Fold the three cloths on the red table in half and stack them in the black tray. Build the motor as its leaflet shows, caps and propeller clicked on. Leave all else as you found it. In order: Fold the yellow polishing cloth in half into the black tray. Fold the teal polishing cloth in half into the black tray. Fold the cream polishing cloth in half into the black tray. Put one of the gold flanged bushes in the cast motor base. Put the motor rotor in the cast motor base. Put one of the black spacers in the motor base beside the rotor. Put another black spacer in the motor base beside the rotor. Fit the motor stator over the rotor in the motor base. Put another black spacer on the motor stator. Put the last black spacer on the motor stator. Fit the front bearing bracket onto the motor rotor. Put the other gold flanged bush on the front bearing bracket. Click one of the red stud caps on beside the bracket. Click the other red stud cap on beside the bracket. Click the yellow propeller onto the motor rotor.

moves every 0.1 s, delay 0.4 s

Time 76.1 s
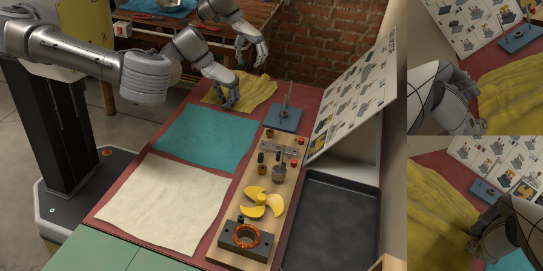C539 R515667497505600505592497461000t518544633i524559635m506562635r489555631e464601420 L537656542500600491408504539042t514477633i525420635m506418635r489417631e489593642

Rt501517493 L500511498
Rt501517493 L499512498
Rt501517493 L499512498
Rt501517493 L499511499
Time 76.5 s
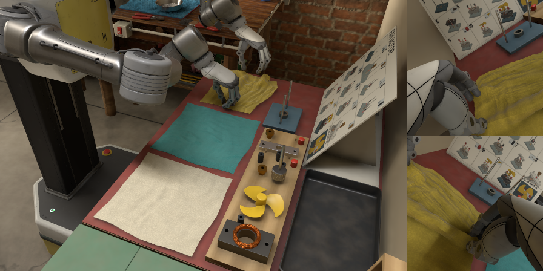C539 R515667497505600505592497461000t518544633i524559635m506562635r489555631e464601420 L539659540501600490408505539040t514476634i525420635m506419635r489419631e491597640

Rt501517493 L499508499e501505499
Rt501517493 L499506499e501504499
Rt501517493 L499503499e501503499
Rt501517493 Le501502499
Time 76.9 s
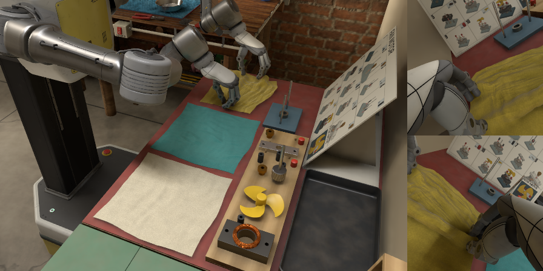C539 R515667497505600505592497461000t518544633i524559635m506562635r489555631e464601420 L540665539501600490408505539043t514479634i525420635m506420635r489419631e492601639

Rt501517493
Rt501517493
Rt501517493
Rt501517493
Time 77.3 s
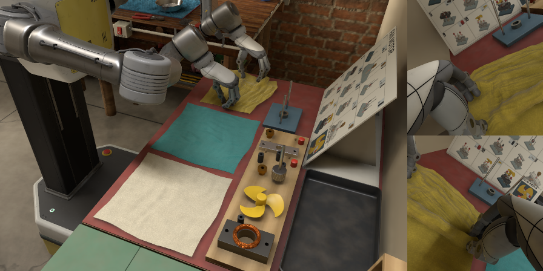C539 R515667498505600505592497461000t518544633i524559635m506562635r489555631e464601420 L540667539501600490408505539043t514479634i525420635m506420635r489419631e492602639

Rt501517493 Lt500500501
Rt501517493 Lr500503500
Rt501517493 Lt500492499i500504499m500502499r500506500
Rt501517493 Lt501484497i499509499m500505499r500506500
Rt501517493 Lt502478495i499512498m500507499
Rt501517493 L500503499t502478495m500506499r500502500
Rt501517493 Lt501483496i500507499m500506499r500504500
